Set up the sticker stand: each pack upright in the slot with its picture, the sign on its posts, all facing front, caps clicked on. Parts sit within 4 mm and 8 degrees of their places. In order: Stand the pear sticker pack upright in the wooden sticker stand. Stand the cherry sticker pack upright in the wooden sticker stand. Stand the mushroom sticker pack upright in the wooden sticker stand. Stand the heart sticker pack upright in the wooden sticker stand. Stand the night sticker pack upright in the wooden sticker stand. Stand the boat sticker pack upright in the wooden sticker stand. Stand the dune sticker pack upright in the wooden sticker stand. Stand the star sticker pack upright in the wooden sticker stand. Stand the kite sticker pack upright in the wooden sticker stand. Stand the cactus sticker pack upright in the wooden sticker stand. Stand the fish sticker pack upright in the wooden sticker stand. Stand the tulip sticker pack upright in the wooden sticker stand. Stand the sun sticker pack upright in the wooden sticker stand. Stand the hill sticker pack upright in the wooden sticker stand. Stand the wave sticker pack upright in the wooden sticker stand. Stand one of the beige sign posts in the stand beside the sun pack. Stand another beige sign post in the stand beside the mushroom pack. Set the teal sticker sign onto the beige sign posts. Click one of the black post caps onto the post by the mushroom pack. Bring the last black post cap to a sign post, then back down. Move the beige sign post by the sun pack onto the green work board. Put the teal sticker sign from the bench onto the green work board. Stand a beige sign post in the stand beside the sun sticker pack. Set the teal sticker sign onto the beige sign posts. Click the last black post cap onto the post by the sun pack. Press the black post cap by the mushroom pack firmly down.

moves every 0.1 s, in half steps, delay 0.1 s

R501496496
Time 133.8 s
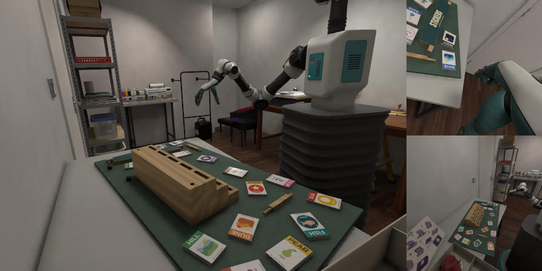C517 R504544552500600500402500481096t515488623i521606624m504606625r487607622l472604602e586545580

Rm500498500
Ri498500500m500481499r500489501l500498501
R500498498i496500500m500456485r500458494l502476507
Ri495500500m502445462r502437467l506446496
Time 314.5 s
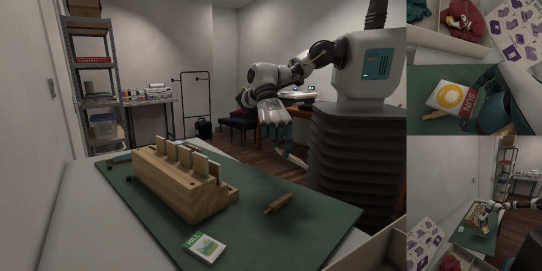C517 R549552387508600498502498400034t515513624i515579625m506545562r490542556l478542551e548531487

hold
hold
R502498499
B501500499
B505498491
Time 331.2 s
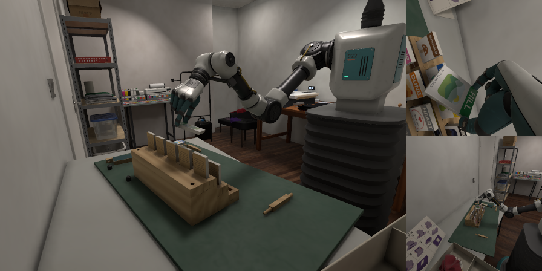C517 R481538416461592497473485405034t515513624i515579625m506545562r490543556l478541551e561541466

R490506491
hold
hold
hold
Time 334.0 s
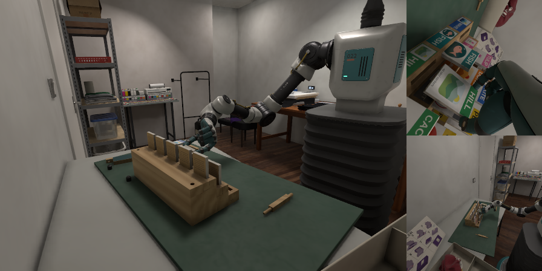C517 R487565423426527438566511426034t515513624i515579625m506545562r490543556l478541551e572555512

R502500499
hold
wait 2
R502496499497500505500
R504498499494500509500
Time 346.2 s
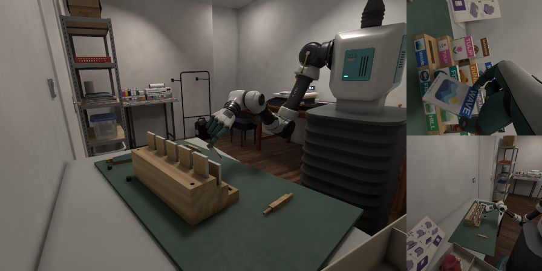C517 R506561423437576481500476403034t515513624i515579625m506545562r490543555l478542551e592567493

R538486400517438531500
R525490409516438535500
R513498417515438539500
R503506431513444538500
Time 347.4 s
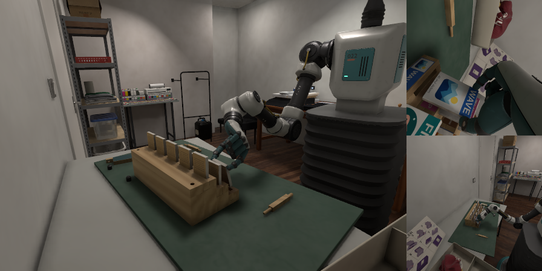C517 R510565395434553447566507425034t515513624i515579625m506545562r490543555l478542551e588563474

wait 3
R502502499502498500500
R502506499504498499500
R500508498
R499506498
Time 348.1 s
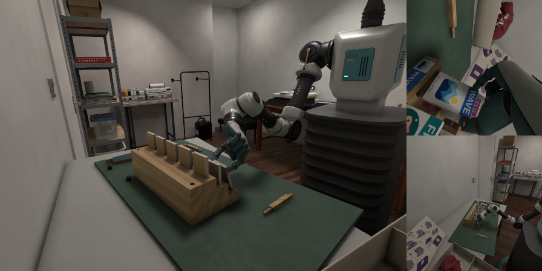C517 R510567394434554447566508426034t515513624i515579625m506545562r490543555l478542551e588563474

R497504495
R498500493
R500500492
R503500495
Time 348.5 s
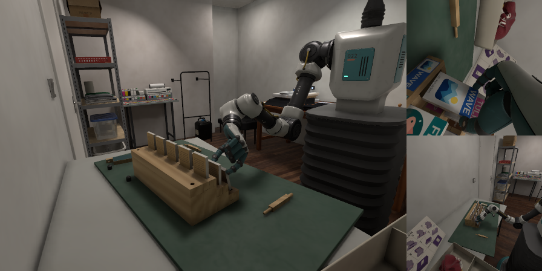C517 R509568393434554447566508426034t515513624i515579625m506545562r490543555l478542551e587563473

R504502499499502498500t500516498
R503502503497502495500
R500502508491504494500
R499502512488506491500
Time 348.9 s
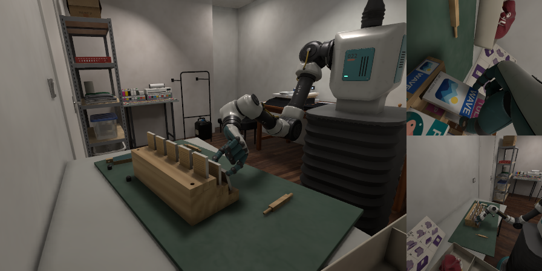C517 R509569393435555447566506425034t515513624i515579625m506545562r490543555l478542551e587563474

R508502517
R520502520
R527504517501500502500
R527510517
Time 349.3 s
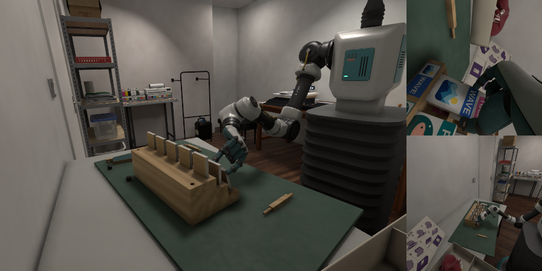C517 R511570397436554446564499423034t515513624i515579625m506545562r490543555l478542551e590565479

R518512511
R511514507
R506508501
hold
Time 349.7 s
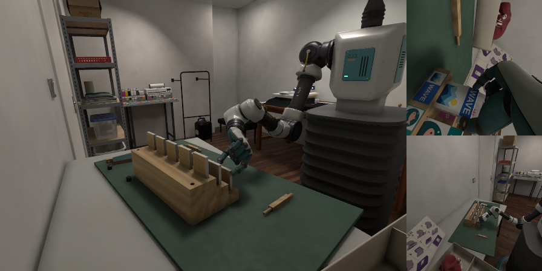C517 R514573399435554446564501423034t514513624i515579625m506545562r490543555l478542551e592566481

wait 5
R502498499
hold
hold
Rt501508499i501493499
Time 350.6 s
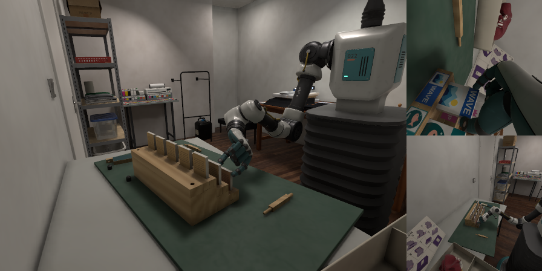C517 R514573399435554446564500423035t514513624i514579625m506545562r490543555l478542551e592567481

R502498499500500498500t501500500i500499500
R508492502t500498500i500502500
R512482509t500496500i500504500
R517472523501502496500t500494500i500507500m500499503r500499502l500499501
R515466537502504492500t501495500m500499506r500496503l500500503
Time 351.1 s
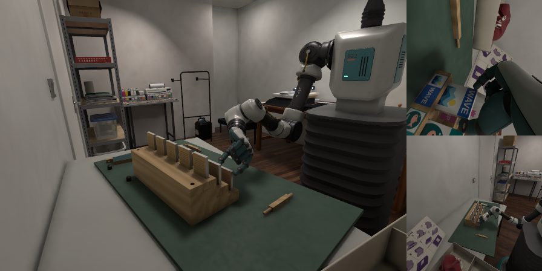C517 R515571401436556447564500423041t514509624i514584625m506545563r490543556l478542551e593567483

R502472556501512482500t501498500r500499505l500499503
R486482577501520471500i501500500m500500506r500499504l501498506
R467496597501528457500m500500506r500500507
R454504608503534449500r500499505l500500503
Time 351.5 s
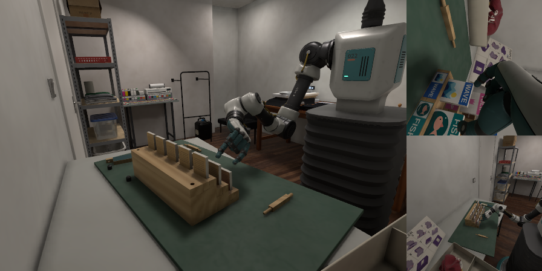C517 R513568415441567455553490416044t515507624i515586625m506544571r490540562l478539557e586565498

R446510614502538445500m500500503r500500504l500500502
R445510616504540445500
R447512617504542445500
R447510617504544445500l501500501
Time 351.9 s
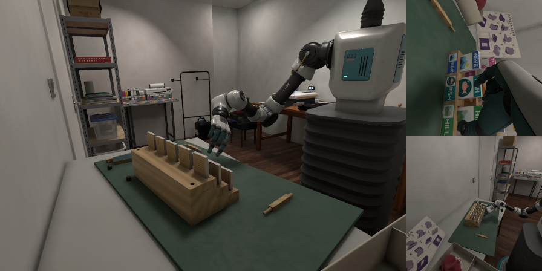C517 R503571438460586470523478405044t515507624i515586625m506544574r490540566l478539559e575553523

R449510617501544447500
R449510619501546447500
R452510622501548449500
R454508622500550451500
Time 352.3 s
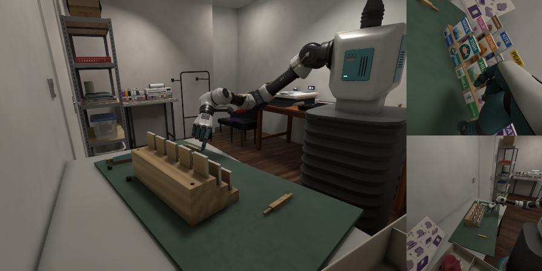C517 R494575461486597479485477404044t515507624i515586625m506544574r490540566l479539560e568536539

R457506625500550452500
R459506628500552452500
R463506627497552454500
R468508626496554458500
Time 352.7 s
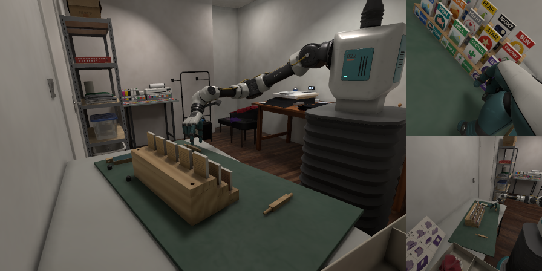C517 R486576486510597479448487416044t515507624i515586625m506544574r490540566l479539560e566522548

R475510611496548466500
R482514593499540473500
R490520563499528481500
R494524538499518489500
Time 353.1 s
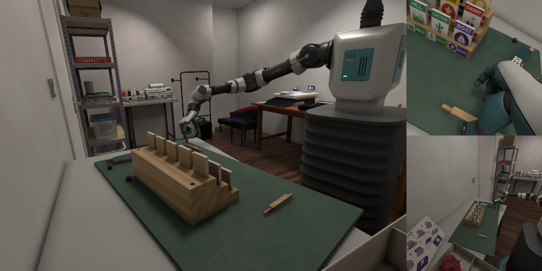C517 R482580505523593471424499435044t515507624i515586625m506544574r490540566l479539560e565517550

R500520515
R501514502502502499500
hold
R503500497
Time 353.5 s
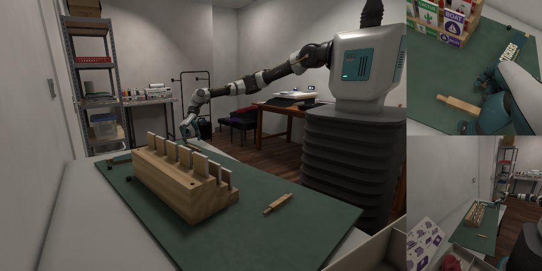C517 R482583506524593471423500437044t515507624i515586625m506544574r490540566l479539560e565520548

hold
hold
hold
hold
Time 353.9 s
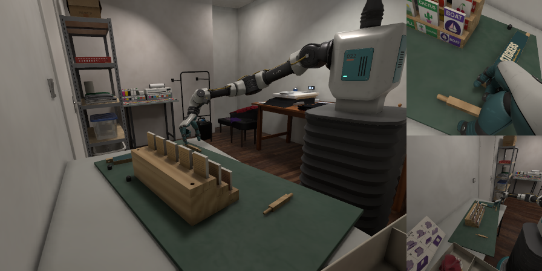C517 R482583506524593471423500437044t515507624i515586625m506544574r490540566l479539560e565520548

hold
R504494499
hold
hold
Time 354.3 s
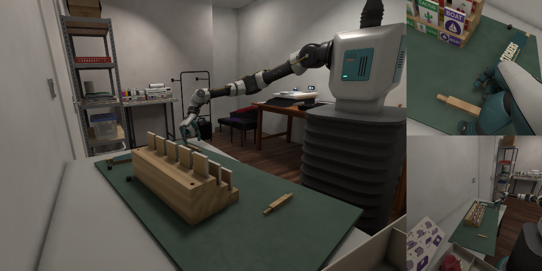C517 R482583506524593471423500437044t515507624i515586625m506544574r490540566l479539560e565520549

R502496499
hold
hold
hold
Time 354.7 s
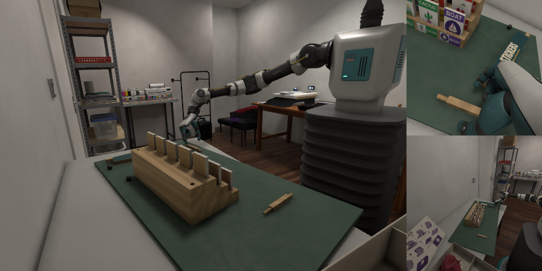C517 R482583506524593471423500437044t515507624i515586625m506544574r490540566l479539560e565520549

hold
R502504499t500511500i500489500
R502514499t500512500i500488500
R502524499t500511500i500488500
R502528499500498500500t500509500i500493500
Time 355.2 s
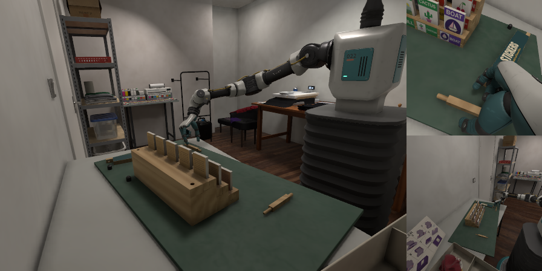C517 R482585506524593471423500436029t515516624i515576625m506544574r490540566l479539560e565522547

R502528499t500508500i500495500
R502522499t500498500i500499500
R502514499t500502499i500493499r500500499l500500499
R502508499t500503500i499497500r500499500l500499500
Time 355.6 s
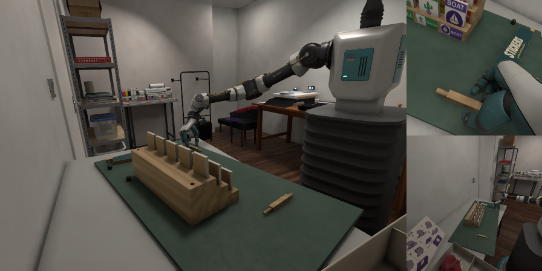C517 R481591506524593471423500436021t515521624i515571625m506544574r490540566l479539560e565527544

Rt500505499i500496499r500500499l500500499
Rt500503500i500501500r500500501l500500501
Rt500504499i501496499r500501500l500501500
Rt501508498i501491498m500500497r500500498l500500498
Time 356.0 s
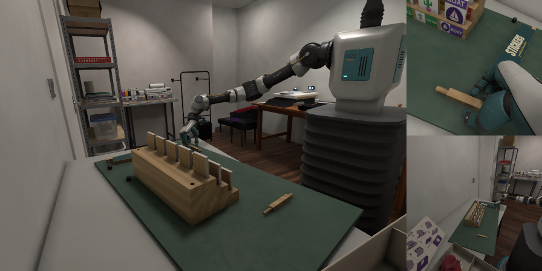C517 R481592506524593471423500436015t515525624i515567625m506544574r490540566l479539560e565527543

Rt501512497i502487497r500500497l501500497
Rt501508498i501491498m500500497r500500497l501500497
Rt500510498i501490497m500500497r500500497l501501497
R504496499501500502500m500500497r500500497
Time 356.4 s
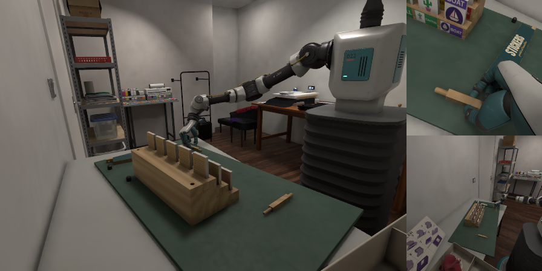C517 R481592506524593471423500436004t516532622i516558623m507544570r490540563l479540556e565527543

Rt501511497i501490497m500500497r500500497l500500498
R504496499503500503500t501512497i502489497m500500497r500500497l500500498
Rm500500497l500500498
R502496499503500503500t501512497i502487496m500500497r500501497l500501498
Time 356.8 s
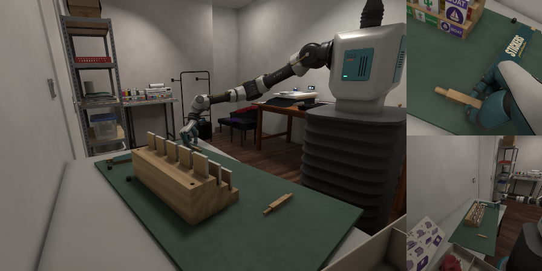C517 R482591506522594473423500436003t516533623i516558624m507544566r490540559l479540553e566527544

Rt501513496m500500497l500501498
R505494497
R505488497i502487495m500501498r499501499l500501499
R500476498502502500500
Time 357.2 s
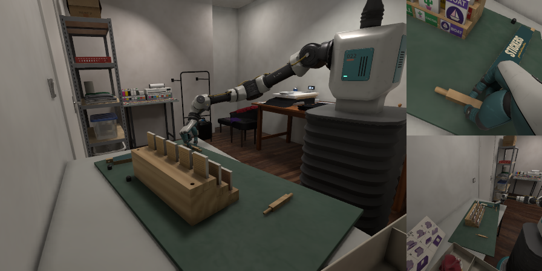C517 R482591506522594474423500436003t515533623i516558624m507544563r490541557l478541551e566526545

R495464503506502501500
R488452507514504502500r500502499
R476444512522506502500
R465438516532510504500
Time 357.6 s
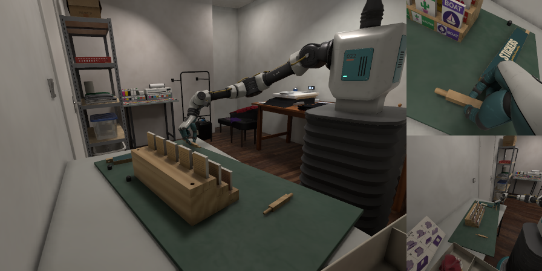C517 R479584508520596481422504438004t515533623i516558624m507545562r490543556l478542551e565522547

R457436522541512509500
R455436523546516512500
R456434526550520515500
R460434527551524517500
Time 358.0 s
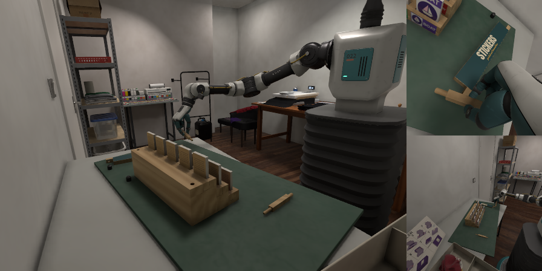C517 R470572514513599507415515449004t515533623i516558624m507545562r490543556l478542551e562524542

R463434530551526519500
R466434528548526523500
R468434527549526525500
R473434526549526525500
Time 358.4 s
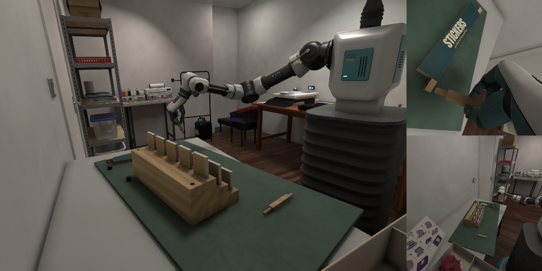C517 R462559521503593537406515470004t515533623i516558624m507545562r490543556l478542551e558530532

R477436525547526525500
R481440526545524524500
R484448523540522523500
R489458518531518516500
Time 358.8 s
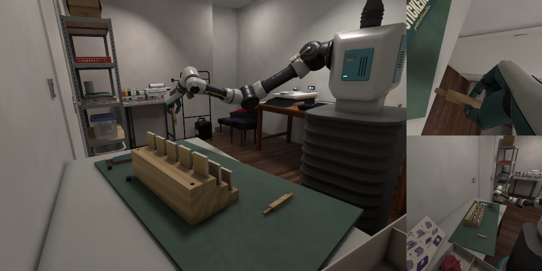C517 R457548527497579561401505489004t515533623i516558624m507545562r490543556l478542551e555534519

R493468511522512512500
R499480506513506507500
R502490500
R504494501502500500500
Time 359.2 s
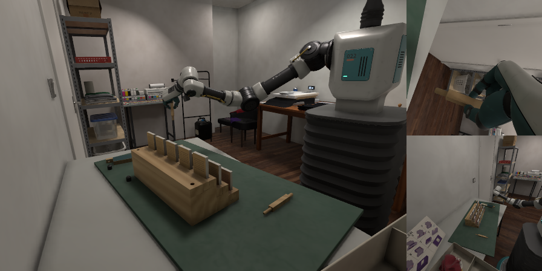C517 R456544529497572569400500495004t515533623i516558624m507545562r490543556l478542551e554535515

hold
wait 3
B499499503
B497495512
B494488526
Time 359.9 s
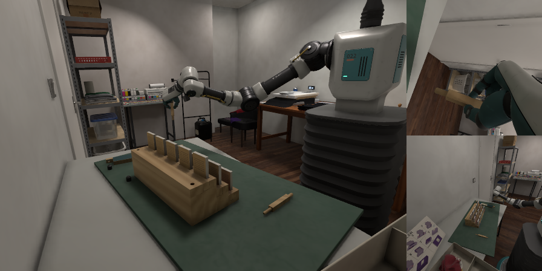C517 R455544528496572569400500495004t515533623i516558624m507545562r490543556l478542551e553535514

B490481540
B487476552
B485471562
B484467570
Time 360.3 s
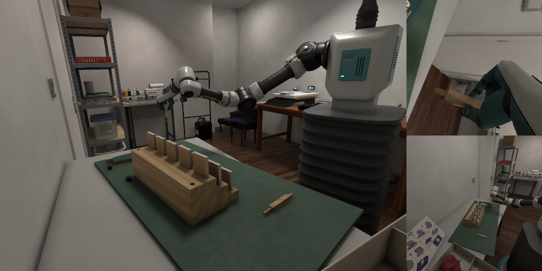C517 R447544513488572568402500483004t515533623i516558624m507545562r490543556l478542551e544535511

B483464576
B483463579
B482463580
B483464578
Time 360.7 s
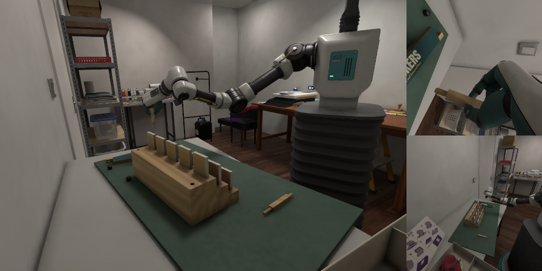C517 R436544483474572564408500462004t515533623i516558624m507545562r490543556l478542551e531535501

B484467572
B485469566
B487474556
B489479545
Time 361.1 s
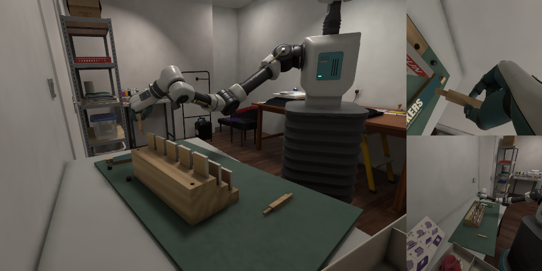C517 R432544454461572557417500444004t515533623i516558624m507545562r490543556l478542551e522535492

B492486531
B496493517
hold
hold
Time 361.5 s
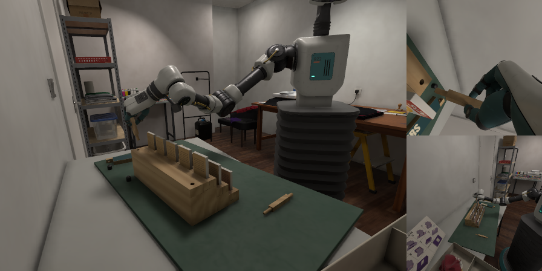C517 R432544442457572554422500438004t515533623i516558624m507545562r490543556l478542551e520535488

hold
hold
hold
hold
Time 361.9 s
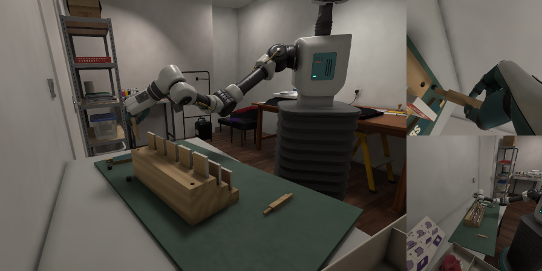C517 R432544442457572554422500438004t515533623i516558624m507545562r490543556l478542551e520535488

hold
hold
hold
R502502499500500502500
